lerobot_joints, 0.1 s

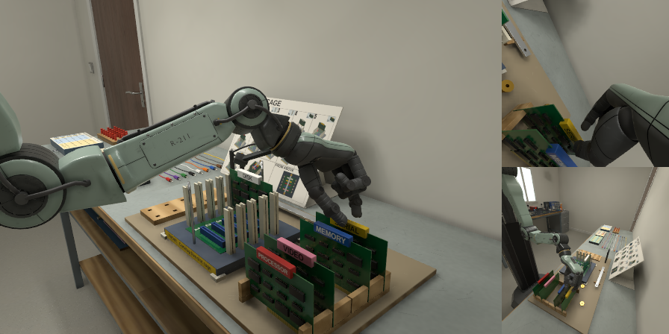R joints 5 13 94 -23 -59 -17, 696 -138 147, 12 -56 -82, 99 9 8, 9, tips 19 36 148, 21 76 150, 8 52 89, -14 48 80. Torso joints 785. Base. Camera 236 -585 447, 48 82 -32, 86 -51 -4
{"j1.pos": 4.5, "j2.pos": 13.4, "j3.pos": 93.7, "j4.pos": -23.1, "j5.pos": -59.3, "j6.pos": -17.0, "grip.pos": 8, "thumb_x.pos": 19.1, "thumb_y.pos": 35.9, "thumb_z.pos": 148.1, "index_x.pos": 20.9, "index_y.pos": 76.1, "index_z.pos": 149.8, "middle_x.pos": 8.0, "middle_y.pos": 52.2, "middle_z.pos": 89.2, "ring_x.pos": -13.6, "ring_y.pos": 48.4, "ring_z.pos": 79.8, "t1.pos": 784.9, "forward.pos": 0.0, "left.pos": 0.0, "turn_left.pos": 0.0}

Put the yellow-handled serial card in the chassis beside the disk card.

{"j1.pos": 4.5, "j2.pos": 12.8, "j3.pos": 91.2, "j4.pos": -23.9, "j5.pos": -56.2, "j6.pos": -15.6, "grip.pos": 8, "thumb_x.pos": 19.0, "thumb_y.pos": 35.8, "thumb_z.pos": 148.1, "index_x.pos": 20.1, "index_y.pos": 76.5, "index_z.pos": 149.9, "middle_x.pos": 7.9, "middle_y.pos": 52.1, "middle_z.pos": 89.3, "ring_x.pos": -13.6, "ring_y.pos": 48.8, "ring_z.pos": 80.1, "t1.pos": 785.0, "forward.pos": -0.1, "left.pos": 0.0, "turn_left.pos": 0.0}
